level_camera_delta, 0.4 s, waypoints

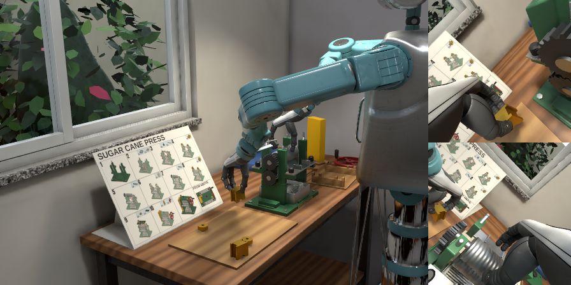R 226 452 1606, 0 100 0, -81 0 59, 54, tips 16 12 125, 21 81 126, 4 81 126. L 62 555 1486, 4 100 -3, 71 -5 -70, 23, tips 15 -26 124, 21 -64 125, 4 -64 125. Base. Camera 647, -1 26 97, 100 2 0

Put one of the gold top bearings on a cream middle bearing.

R517458560500500500485t500512498i500490498m500492498 L511404541500536500484t502477493i500515495m501507497 B500500500
